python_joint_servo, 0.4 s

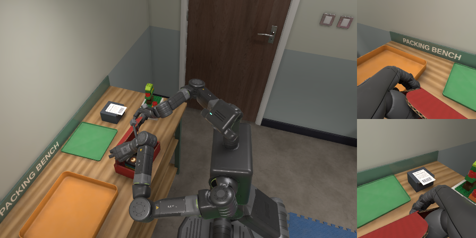R joints 82 59 -70 127 39 -93 129, 547 -247 185, 49 33 -80, 55 -83 0, 14, tips 15 30 123, 23 56 124, 7 62 125, -10 42 56, -22 41 51. L joints 78 10 -66 102 23 -104 121, 584 -39 188, 40 -43 -81, -75 -66 -2, 20, tips 16 -31 124, 23 -63 125, 6 -69 127, -10 -40 66, -21 -39 59. Torso joints 255. Base. Camera 171 804 1311, 9 -70 -70, -99 -15 2
right.servo_j([1.430, 1.028, -1.216, 2.213, 0.688, -1.624, 2.258])
right.gripper.move(0.014)
right.move_thumb(0.015, 0.030, 0.123)
right.move_index(0.023, 0.056, 0.124)
right.move_middle(0.007, 0.062, 0.125)
right.move_ring(-0.010, 0.042, 0.056)
right.move_little(-0.022, 0.041, 0.051)
left.servo_j([1.365, 0.180, -1.157, 1.781, 0.409, -1.812, 2.110])
left.gripper.move(0.020)
left.move_thumb(0.016, -0.031, 0.124)
left.move_index(0.023, -0.063, 0.125)
left.move_middle(0.006, -0.069, 0.127)
left.move_ring(-0.010, -0.040, 0.066)
left.move_little(-0.021, -0.039, 0.059)
torso.move(0.255)
base.move(0.000, 0.000, 0.000)

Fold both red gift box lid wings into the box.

right.servo_j([1.434, 1.016, -1.222, 2.208, 0.684, -1.638, 2.254])
right.gripper.move(0.012)
right.move_thumb(0.013, 0.032, 0.124)
right.move_ring(-0.010, 0.041, 0.056)
right.move_little(-0.021, 0.041, 0.051)
left.servo_j([1.355, 0.179, -1.160, 1.778, 0.409, -1.794, 2.114])
left.gripper.move(0.000)
left.move_thumb(0.017, -0.041, 0.121)
left.move_index(0.023, -0.057, 0.124)
left.move_middle(0.006, -0.058, 0.122)
left.move_ring(-0.010, -0.040, 0.061)
left.move_little(-0.020, -0.039, 0.055)
